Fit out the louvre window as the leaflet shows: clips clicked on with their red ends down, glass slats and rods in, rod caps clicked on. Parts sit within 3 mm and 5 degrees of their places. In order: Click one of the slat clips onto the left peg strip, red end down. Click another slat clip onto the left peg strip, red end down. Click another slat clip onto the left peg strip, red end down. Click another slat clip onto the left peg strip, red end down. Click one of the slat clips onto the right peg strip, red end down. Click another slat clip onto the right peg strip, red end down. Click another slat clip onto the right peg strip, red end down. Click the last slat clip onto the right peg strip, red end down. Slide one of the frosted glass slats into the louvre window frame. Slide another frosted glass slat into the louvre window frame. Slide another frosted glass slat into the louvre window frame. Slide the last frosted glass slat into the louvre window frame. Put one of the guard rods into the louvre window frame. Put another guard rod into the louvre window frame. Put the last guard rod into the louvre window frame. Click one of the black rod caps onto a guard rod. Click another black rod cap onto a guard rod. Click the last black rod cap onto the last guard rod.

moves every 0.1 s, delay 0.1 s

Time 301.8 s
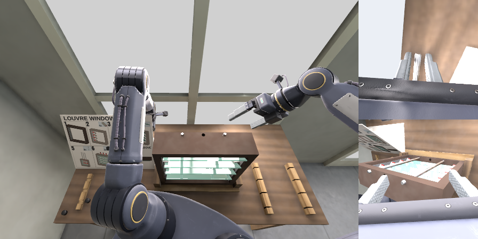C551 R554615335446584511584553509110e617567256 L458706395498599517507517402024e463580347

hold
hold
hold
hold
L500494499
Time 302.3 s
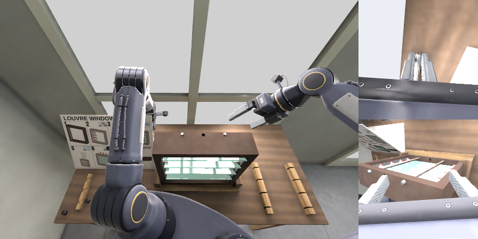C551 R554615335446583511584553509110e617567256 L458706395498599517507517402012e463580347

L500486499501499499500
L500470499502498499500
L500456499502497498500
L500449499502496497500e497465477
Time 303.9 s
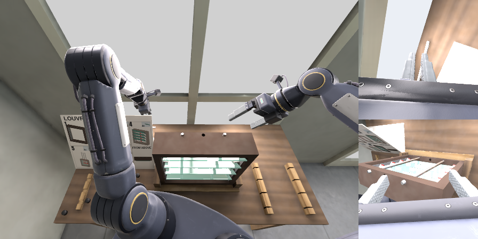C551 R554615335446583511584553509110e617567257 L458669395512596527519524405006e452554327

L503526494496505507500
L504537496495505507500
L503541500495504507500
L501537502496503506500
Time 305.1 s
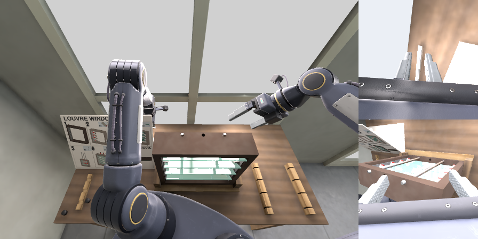C551 R554615335446584511584553509110e617567256 L459695395499598518507518402023e463571342

hold
hold
L500499500
hold
L500499500
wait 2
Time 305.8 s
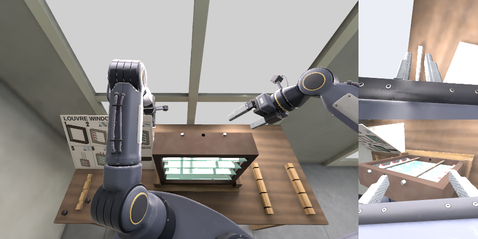C551 R554615335446583511584553509110e617567256 L460695395499598518507518402023e463571342

L500508500
L500517500
L500522500499499500500
L500521501
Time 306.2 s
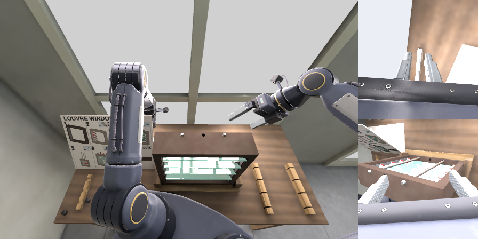C551 R554615335446583511584553509110e617567256 L460700395499598517507517402023e463574344

L500516501
L500510500
L500504499
L500501499
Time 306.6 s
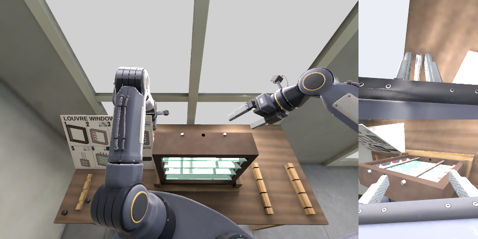C551 R554615335446583511584553509110e617567256 L460706396499599517508517402023e463580347

L500501499500500500487
hold
hold
hold
hold
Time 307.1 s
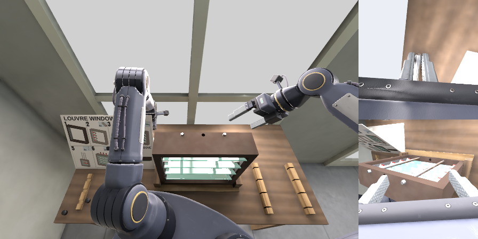C551 R554615335446583511584553509110e617567257 L460706396499599517508517402012e463581347

hold
hold
hold
L500495499
L500488499501500500500
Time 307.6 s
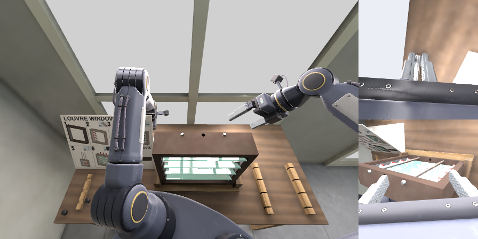C551 R554615335446583511584553509110e617567256 L460706396499599517508517402012e463581347

L500475499502499500500
L500462499502498499500e503473485
L500452499502497498500
L500448499503496496500
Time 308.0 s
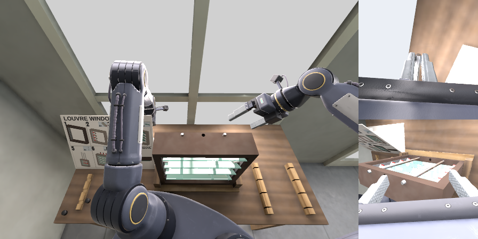C551 R554615335446583511584553509110e617567256 L460694396500598519510519402012e463572342

L499446499504495493500
L500446500505496490500
L500450500506496487500
L500453499507496484494
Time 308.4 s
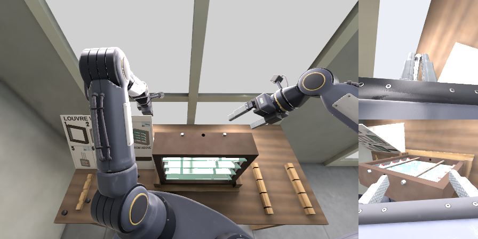C551 R554615335446583511584553509110e617567256 L460671396510596526519524405012e456557330

L500457499507496483494
L500461500507496483494
L500464500507495483500
L500466499507495484500e481493479
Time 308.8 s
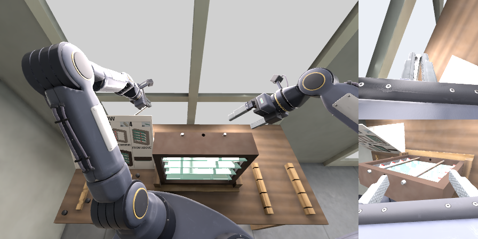C551 R554615335446583511584553509110e617567257 L460653396532587537532527409011e440549317

L500469499507494484500
L499471500506494484500
L494468499504495486500
L489463498503497488500
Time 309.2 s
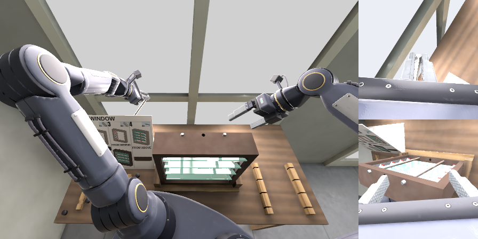C551 R554615335446583511584553509110e617567257 L460639396548573548547526415011e432547308

L482456497503498489500
L480452498502499490500
L491451498501497494500
L506449499501493496500
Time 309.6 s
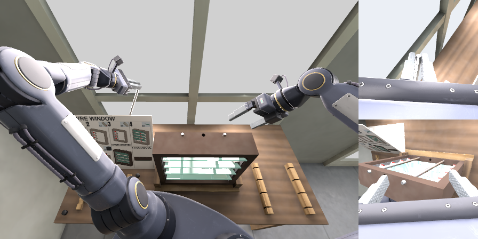C551 R554615335446584511584553509110e618567257 L453620396557564552553520418011e431543300

L520451499502492498500
L528455499502492499500
L534458501502493498500
L537460501502494498500
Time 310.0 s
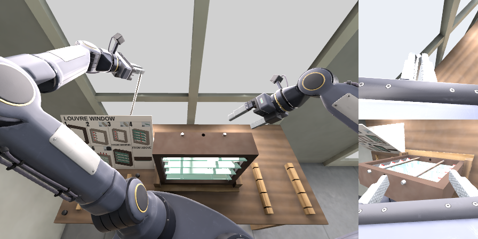C551 R554615335446584511584553509110e617567257 L462600396552561560563519425011e434539288

L538464501501494499500
L538466502501495499500
L539469503502496498500
L539472504502496498500
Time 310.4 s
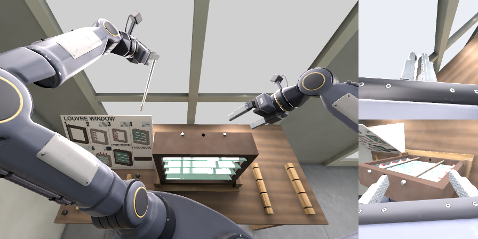C551 R554615335446584511584553509110e617567257 L479584397548559565569520431011e434537283

L539475504501496498500
L541476505501496497500
L542477505502496497500
L544477503503496497500
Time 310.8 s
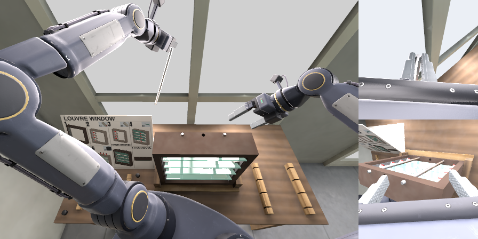C551 R554615335446584511584553509110e617567257 L496574400546556569574518435011e435538287

L545477500503495497500
L543478496502494496500
L538478490503494495500
L533477483503493495500
